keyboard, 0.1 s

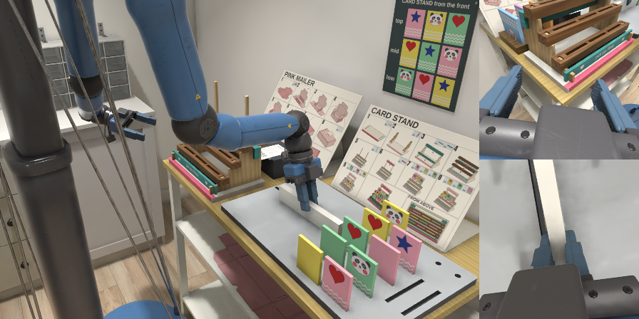R 184 602 939, 19 94 -28, -83 0 -55, 19. L -337 546 1364, 95 25 -17, -23 19 -96, 94. Base. Camera 666, 0 44 90, 100 1 0

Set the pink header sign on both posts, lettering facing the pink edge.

R> d1 r13 w6 q1 x10
